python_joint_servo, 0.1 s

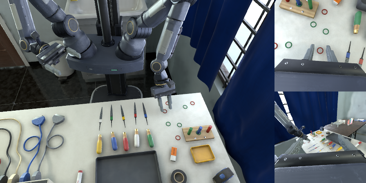R joints 18 11 1 137 90 64 26, 388 -89 1080, 48 88 -7, 88 -48 -2, 110. L joints 30 30 8 130 38 -29 131, 429 350 834, 52 21 -83, 38 -93 0, 36. Torso joints 503. Camera 980 223 1616, -64 -2 -77, -4 100 0
right.servo_j([0.307, 0.186, 0.026, 2.392, 1.572, 1.115, 0.458])
right.gripper.move(0.110)
left.servo_j([0.520, 0.515, 0.139, 2.274, 0.655, -0.503, 2.287])
left.gripper.move(0.036)
torso.move(0.503)

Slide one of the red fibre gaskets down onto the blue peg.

right.servo_j([0.308, 0.186, 0.026, 2.393, 1.572, 1.116, 0.457])
left.servo_j([0.527, 0.528, 0.145, 2.274, 0.641, -0.514, 2.298])
